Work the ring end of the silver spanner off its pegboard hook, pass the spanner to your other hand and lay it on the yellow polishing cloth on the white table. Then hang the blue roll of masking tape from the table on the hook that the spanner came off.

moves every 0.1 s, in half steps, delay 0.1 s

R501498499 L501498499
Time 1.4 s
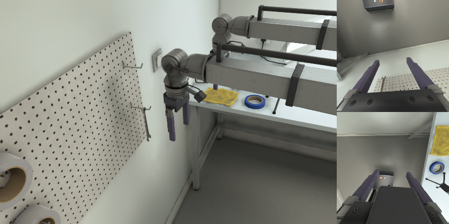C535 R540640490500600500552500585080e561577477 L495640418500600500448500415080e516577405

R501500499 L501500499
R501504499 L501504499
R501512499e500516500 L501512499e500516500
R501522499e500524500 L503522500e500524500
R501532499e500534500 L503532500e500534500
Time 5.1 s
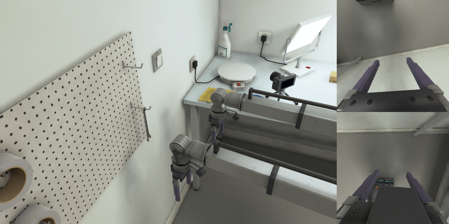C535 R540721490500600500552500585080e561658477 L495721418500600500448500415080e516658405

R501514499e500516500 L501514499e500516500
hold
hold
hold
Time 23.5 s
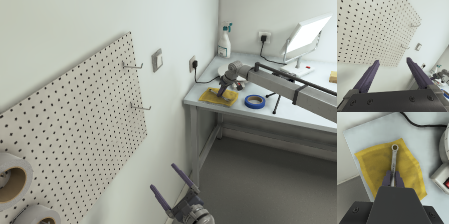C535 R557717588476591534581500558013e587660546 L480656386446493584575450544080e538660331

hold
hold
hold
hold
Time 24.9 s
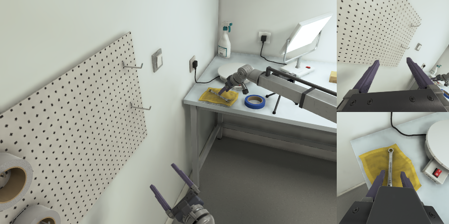C535 R567707582468574559588500548046e602660524 L480656386446493584575450544080e538660331

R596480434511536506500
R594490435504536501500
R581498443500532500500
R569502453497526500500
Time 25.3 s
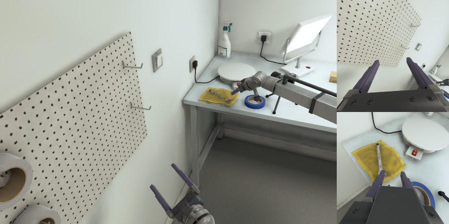C535 R583704571480570568596500528046e612660506 L480656386446493584575450544080e538660331

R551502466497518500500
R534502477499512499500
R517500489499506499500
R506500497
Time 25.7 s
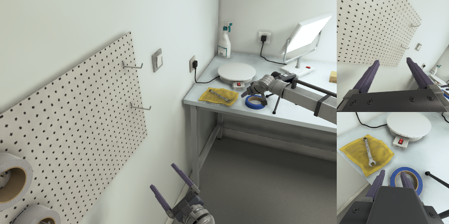C535 R593705564488571569599500517046e615660501 L480656386446493584575450544080e538660331

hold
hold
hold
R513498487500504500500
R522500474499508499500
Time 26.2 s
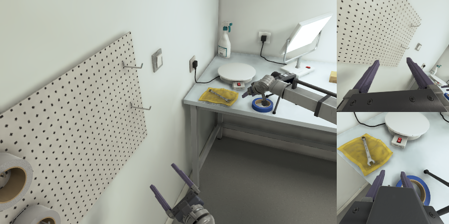C535 R593705564488571569599500516046e616660500 L480656386446493584575450544080e538660331

R535504461496510499500
R536510460492512500500
R529522470484510499500
R517532483476506499500
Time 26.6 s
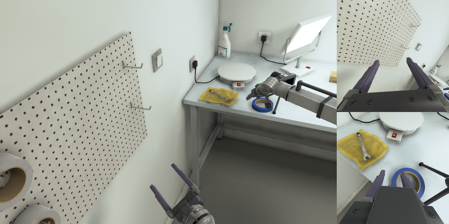C535 R600707556494575566600500509046e619660496 L480656386446493584575450544080e538660331

R506538494472502497500
R503536497469500497500
R500532497472500497500
R500524497476500499490
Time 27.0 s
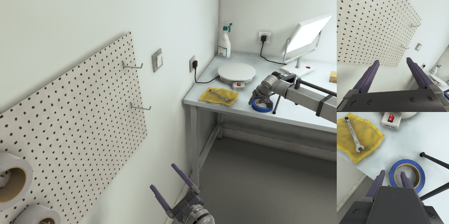C535 R601715556496587550600500508046e618660504 L480656386446493584575450544080e538660331

R501516499482500499500
R501510499487500499500
hold
hold
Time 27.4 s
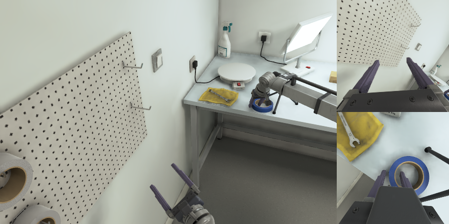C535 R601717555497591541600500508036e617660509 L480656386446493584575450544080e538660331

hold
R500498500500500500464
hold
hold
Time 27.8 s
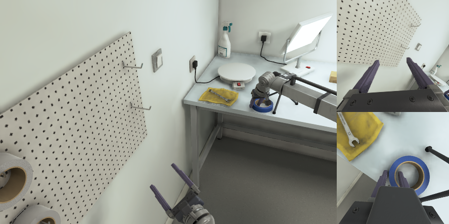C535 R601717555497591541600500508022e617660509 L480656386446493584575450544080e538660331

hold
hold
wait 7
R500492500506500500500
R499484501513500501500
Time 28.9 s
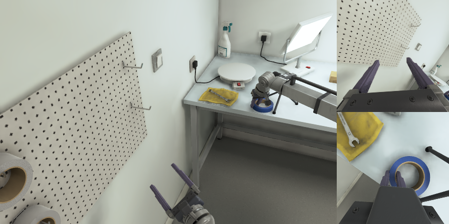C535 R601717556497591542600500508019e617660508 L480656386446493584575451544080e538660331

R497474503523498503500
R493462501531498505500
R482452496538498507500
R466444486538498510500
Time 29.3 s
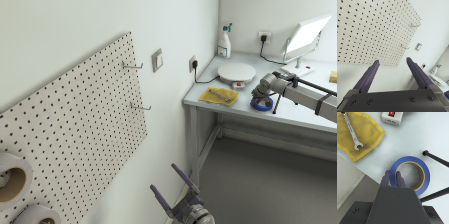C535 R599712556494583556600501509019e618660499 L480656386446493584575451544080e538660331

R446440472538496512500
R432438461537494517500
R420438450533492521500
R413440443529492522500
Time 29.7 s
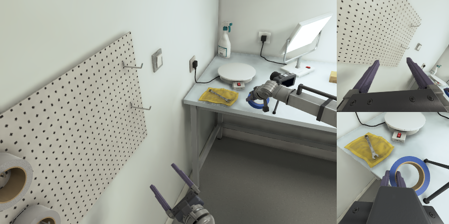C535 R586700549484563576599509513019e614660483 L480656386446493584575450544080e538660331

R410444440526490522500
R409446439523490522500
R409448436520490522500
R412450433519490521500
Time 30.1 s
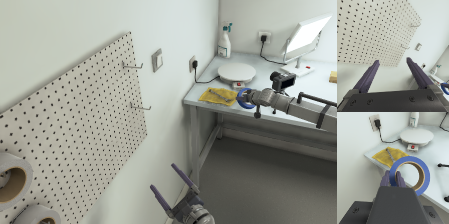C535 R570690538472548583596520521019e606660468 L480656386446493584575450544080e538660331

R413450432517488520500
R412450430516488521500
R412452430514488522500
R413452429514488522500
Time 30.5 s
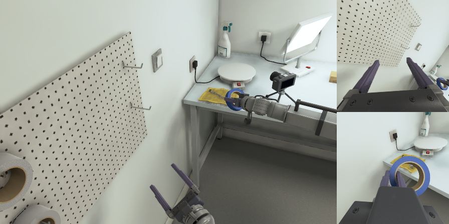C535 R552681524460533585590531531019e598660456 L480656386446493584575450544080e538660331

R414450427514488522500
R417450424513488521500
R417452424513488521500
R419452423513488521500
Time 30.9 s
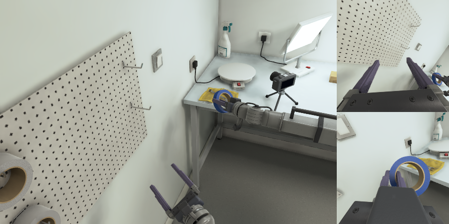C535 R535672509449519584582540541019e589660444 L480656386446493584575450544080e538660331

R419452423513488521500
R419450420513486521500
R421452420512486520500
R424452420510486521500
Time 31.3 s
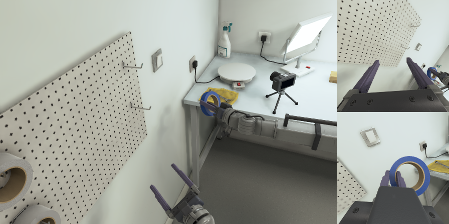C535 R519663493440504580572548551019e579660434 L480656386446493584575450544080e538660331

R424452417510488521500
R424452417510488521500
R424452417510488521500
R424452417510486521500
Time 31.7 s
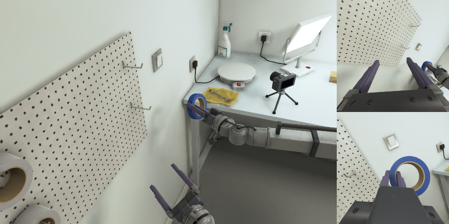C535 R502653475434489574558554561019e568660423 L480656386446493584575450544080e538660331

R424452417509486520500
R424454417510486518500
R426456419510488518500
R429458424507488518500
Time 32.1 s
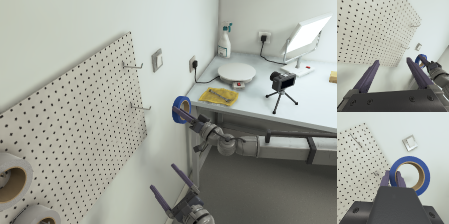C535 R486645458430475567545557569019e555660413 L480656386446493584575450544080e538660331

R434464438507488515500
R443472455506490511500
R455480475504494507500
R470488490501498504500
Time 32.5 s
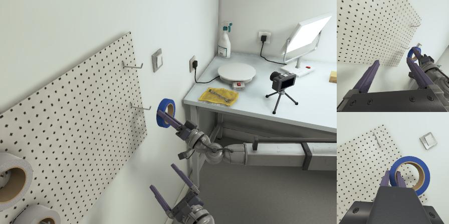C535 R475640448428467561536558573019e544660408 L480656386446493584575450544080e538660331

R484492499
hold
hold
hold
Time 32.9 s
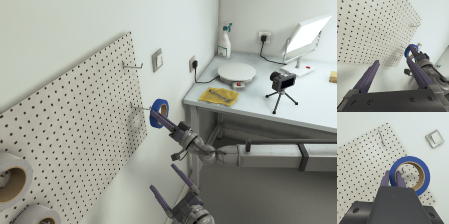C535 R472639448428466561535558574019e542660407 L480656386446493584575450544080e538660331

R490496510499500501500
R473496519
R456496527497500503500
R448496530497500503500
R447496532497500503500
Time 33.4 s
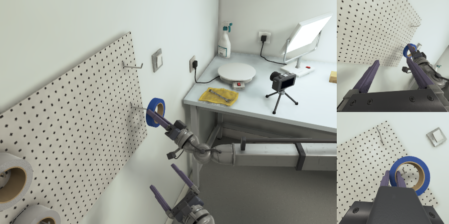C535 R464639452429466561534559573019e534660411 L480656386446493584575450544080e538660331

R449500529496500501500
R462506522492500503500
R476512516487500502500
R492514511486500503500
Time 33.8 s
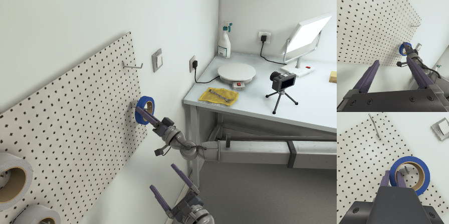C535 R456641457429468563533564569019e525660414 L480656386446493584575450544080e538660331

R499514507486500500500
R503514506487500502500
R503514503487500502500
R503512503489502500500
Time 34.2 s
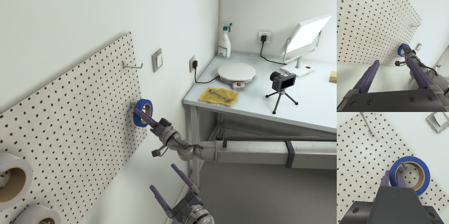C535 R455644458430473566533570563019e524660414 L480656386446493584575450544080e538660331

R503508503490502502518
R503504503
hold
hold
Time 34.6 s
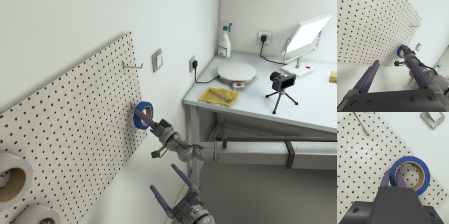C535 R455645458430476568533573560019e524660413 L480656386446493584575450544080e538660331

hold
hold
hold
hold
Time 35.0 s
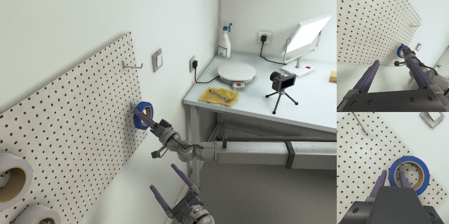C535 R455646458430476568533573560037e524660413 L480656386446493584575450544080e538660331

hold
R518496493
R537496483500500500540
R563496470500500500540
R582498462500500500540
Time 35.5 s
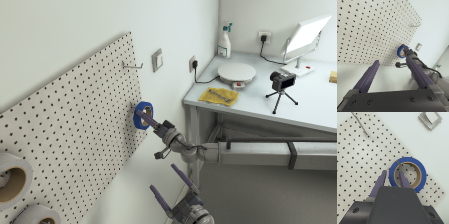C535 R461646455430476568533573560037e530660410 L480656386446493584575450544080e538660331

R584498462500500500540
R573498468500500500534
R554498477
R535496484
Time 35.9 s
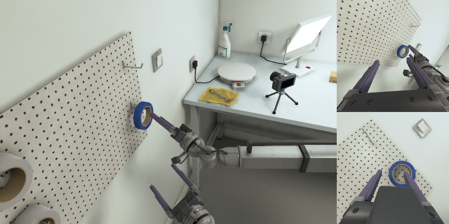C535 R477646448430476567533573560078e545660404 L480656386446493584575450544080e538660331

R518496493
hold
hold
hold
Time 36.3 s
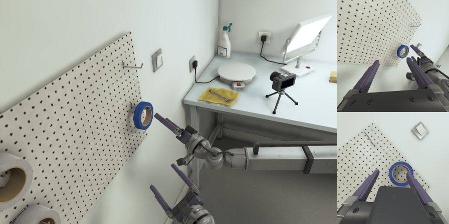C535 R478646447430476567533573560080e547660403 L480656386446493584575450544080e538660331

hold
hold
hold
hold
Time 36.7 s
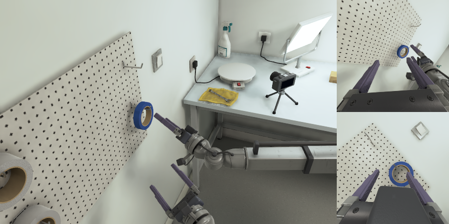C535 R478646447430476567533573560080e547660404 L480656386446493584575450544080e538660331

hold
hold
hold
hold
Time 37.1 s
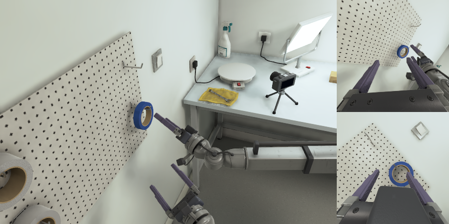C535 R478646447430476567533573560080e547660404 L480656386446493584575450544080e538660331

done
